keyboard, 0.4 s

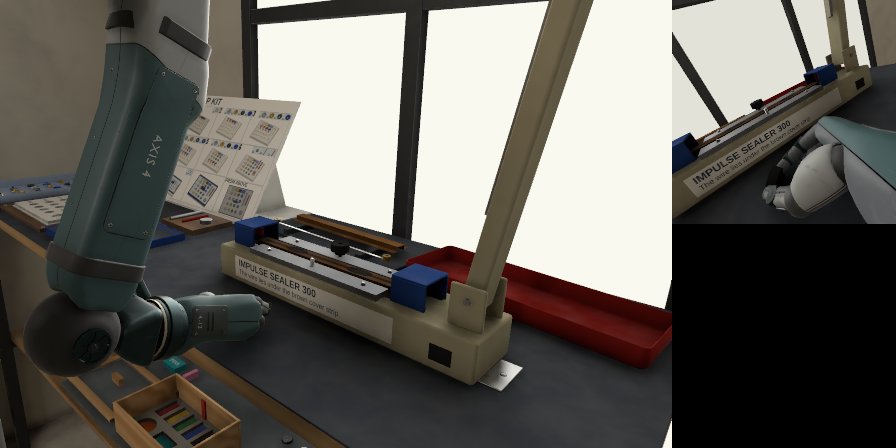R -118 294 579, -1 42 91, 100 0 2, 11, tips 15 29 124, 15 65 125, 6 45 64. Base. Camera 310, 1 28 96, 100 -3 0

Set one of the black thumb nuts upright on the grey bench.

> z12 thumb 0 -14 1 index -1 14 1 middle 0 0 2
